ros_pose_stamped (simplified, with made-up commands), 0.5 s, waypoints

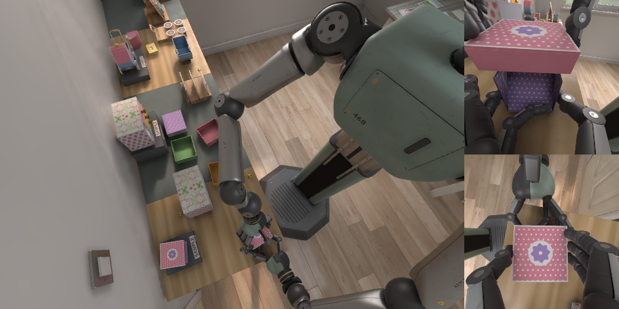R 449 16 123, 4 37 -93, 100 0 4, 84, tips 0 -53 145, 23 44 146, 0 48 147, -23 46 146. L 429 43 37, -12 -93 -35, -99 12 1, 74, tips 0 29 144, 23 -99 132, 0 -63 146, -23 5 135. Base. Camera 545 -3 1003, -22 -32 -92, -81 58 -1
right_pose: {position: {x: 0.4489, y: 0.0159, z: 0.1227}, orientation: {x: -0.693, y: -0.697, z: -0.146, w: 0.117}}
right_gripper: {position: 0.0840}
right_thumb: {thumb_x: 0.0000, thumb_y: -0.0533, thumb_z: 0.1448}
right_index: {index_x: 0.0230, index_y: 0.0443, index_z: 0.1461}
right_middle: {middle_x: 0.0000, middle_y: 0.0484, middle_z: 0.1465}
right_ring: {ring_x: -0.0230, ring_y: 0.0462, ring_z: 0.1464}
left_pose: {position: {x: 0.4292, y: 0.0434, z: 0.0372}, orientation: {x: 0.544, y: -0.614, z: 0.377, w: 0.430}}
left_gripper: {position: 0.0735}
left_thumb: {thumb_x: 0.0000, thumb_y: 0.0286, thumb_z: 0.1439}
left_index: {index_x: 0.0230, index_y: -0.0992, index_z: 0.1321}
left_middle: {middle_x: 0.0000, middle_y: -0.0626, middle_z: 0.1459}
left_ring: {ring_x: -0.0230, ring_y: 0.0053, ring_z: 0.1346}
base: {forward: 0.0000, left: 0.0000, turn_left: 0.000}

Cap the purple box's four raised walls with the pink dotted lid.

right_pose: {position: {x: 0.4460, y: 0.0153, z: 0.0992}, orientation: {x: -0.689, y: -0.688, z: -0.180, w: 0.140}}
right_gripper: {position: 0.0692}
right_thumb: {thumb_x: 0.0000, thumb_y: -0.0446, thumb_z: 0.1452}
right_index: {index_x: 0.0230, index_y: 0.0438, index_z: 0.1462}
right_middle: {middle_x: 0.0000, middle_y: 0.0409, middle_z: 0.1464}
right_ring: {ring_x: -0.0230, ring_y: 0.0418, ring_z: 0.1464}
left_pose: {position: {x: 0.4291, y: 0.0426, z: 0.0374}, orientation: {x: 0.542, y: -0.613, z: 0.380, w: 0.431}}
left_gripper: {position: 0.0587}
left_thumb: {thumb_x: 0.0000, thumb_y: 0.0104, thumb_z: 0.1383}
left_index: {index_x: 0.0230, index_y: -0.0984, index_z: 0.1321}
left_middle: {middle_x: 0.0000, middle_y: -0.0363, middle_z: 0.1476}
left_ring: {ring_x: -0.0230, ring_y: 0.0038, ring_z: 0.1358}
base: {forward: -0.0004, left: -0.0003, turn_left: 0.000}
